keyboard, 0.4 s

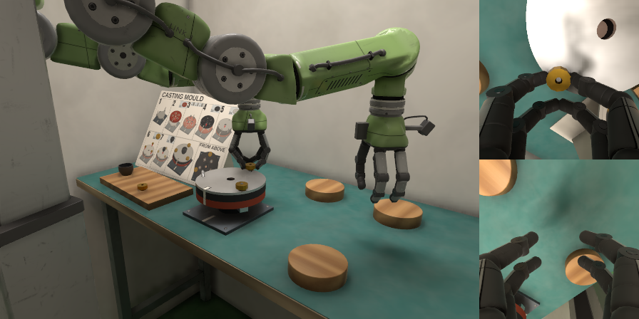R 268 266 629, 0 100 0, 3 0 -100, 49, tips 18 -33 147, 18 33 146, -18 33 147, -18 -32 147. L 23 295 897, 0 100 0, -100 0 0, 21, tips 18 18 146, 18 -19 147, -18 -5 142, -18 6 142. Base. Camera 406, -1 30 95, 100 2 0

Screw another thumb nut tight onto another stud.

L> d14 f1 s6 e51 x15
